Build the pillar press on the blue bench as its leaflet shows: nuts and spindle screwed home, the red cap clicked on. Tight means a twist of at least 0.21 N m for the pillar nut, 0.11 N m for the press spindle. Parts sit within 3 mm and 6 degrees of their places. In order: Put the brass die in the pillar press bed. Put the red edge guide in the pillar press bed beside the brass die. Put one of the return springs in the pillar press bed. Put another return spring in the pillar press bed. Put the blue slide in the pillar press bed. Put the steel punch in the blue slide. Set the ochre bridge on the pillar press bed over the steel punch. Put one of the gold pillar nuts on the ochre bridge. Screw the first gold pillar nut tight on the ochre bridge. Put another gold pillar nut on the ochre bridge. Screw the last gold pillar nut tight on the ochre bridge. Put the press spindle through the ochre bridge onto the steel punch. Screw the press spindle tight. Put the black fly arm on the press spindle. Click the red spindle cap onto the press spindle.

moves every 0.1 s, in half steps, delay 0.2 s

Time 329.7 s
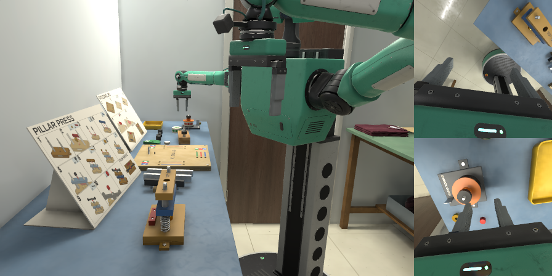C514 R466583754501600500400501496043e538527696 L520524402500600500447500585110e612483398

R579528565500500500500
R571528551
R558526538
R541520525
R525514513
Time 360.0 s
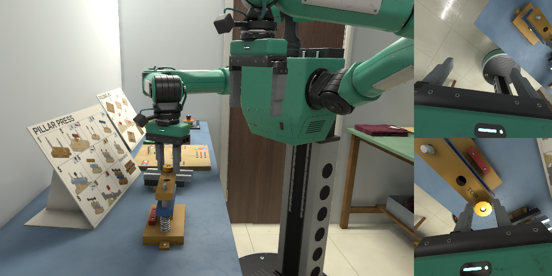C514 R473575450501600501404501528039e453522542 L521524401500600500447500585110e613484398

R501498502498392501500
R501498504499394498500
R501498504499394498500
R501498504499394498500
R501498502497394499500
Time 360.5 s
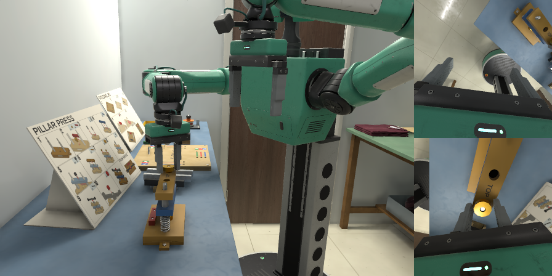C514 R473575450501600501425501434039e453522542 L521524401500600500447500585110e613484398

R501498502497392499500
R501498504499392498500
R501498504499394498500
R501498502497394499500
R501498502498416501500
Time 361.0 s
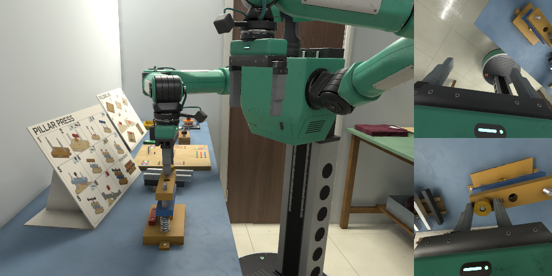C514 R473575451501600501516500401039e453522542 L521524401500600500447500585110e613484398

R501498504500460500500
R501498504500490500500
hold
R501498504500500500461
hold
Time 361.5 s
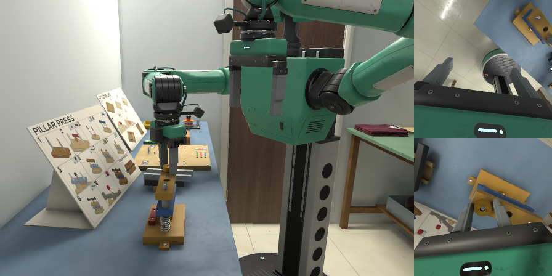C514 R473575450501600500560500420039e453522542 L521524401500600500447500585110e613484398

hold
R501498502
R501498502500526500500
R501498502501568502500
R501498502501596502500
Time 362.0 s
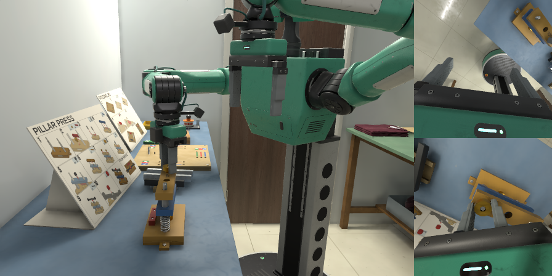C514 R473575451501600501558500419031e453522542 L521524401500600500447500585110e613484398

R501498502501606502500
R501498502503608501500
R501498502503606501500
R501498502503606501500
R501498502503608501500
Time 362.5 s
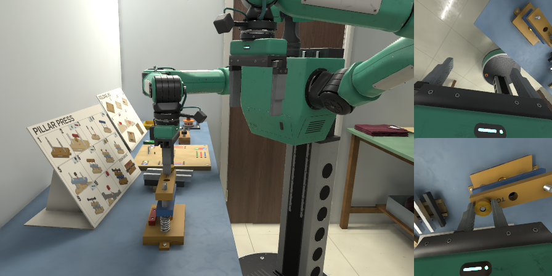C514 R473575451501600500471500404031e453522542 L521524401500600500447500585110e613484398

R501498502503608501500
R501498502503606501500
R501498502503606501500
R501498502503608501500
R501498502501608502500
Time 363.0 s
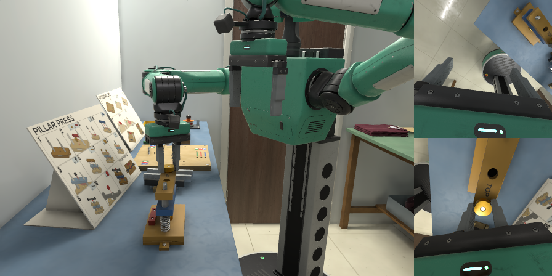C514 R473575451501600500404501473031e453522542 L521524401500600500447500585110e613484398

R501498502501606502500
R501498502501606502500
R501498502501608502500
R501498502501608502500
R501498502503606501500e503506495
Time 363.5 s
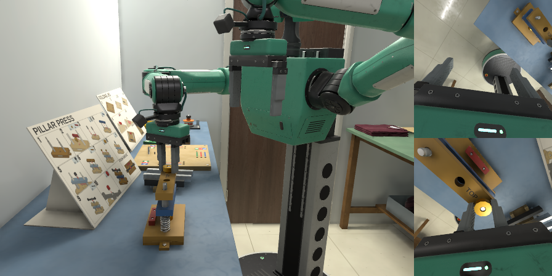C514 R473575451502600500426501567031e453522542 L521524401500600500447500585110e613484398

R501498502503606503500
R501498502503608503500
R501498502503608501500
R501498502503608501500
R501498502503608501500
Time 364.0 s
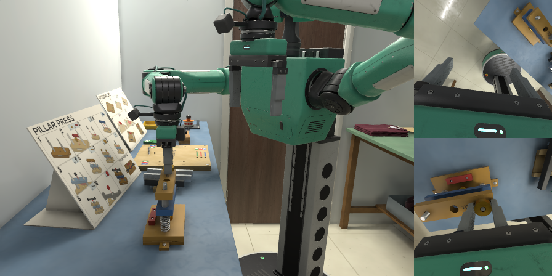C514 R473575451501600500517500598031e453522542 L521524401500600500447500585110e613484398

R501498502501608502500
R499498503501586502500
R499498503502544499500
hold
R501498502500502500500
